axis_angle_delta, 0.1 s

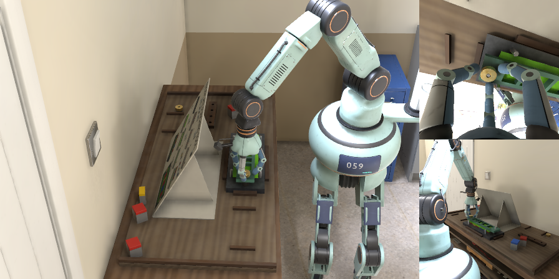R 286 -400 84, 1 0 -100, -97 24 -1, 40, tips 0 -28 147, 24 14 146, -24 14 147. Base. Camera 1689 -372 1165, -82 -8 -56, -8 100 -3

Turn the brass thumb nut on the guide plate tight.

position: -0.1 0.1 0.0; rotation: -0.01 0.01 1.00 30.0; gripper: 4.0; thumb: 0.0 0.0 0.0; index: 0.0 0.0 0.0; middle: 0.0 0.1 0.0
base: 0.0 0.0 0.0
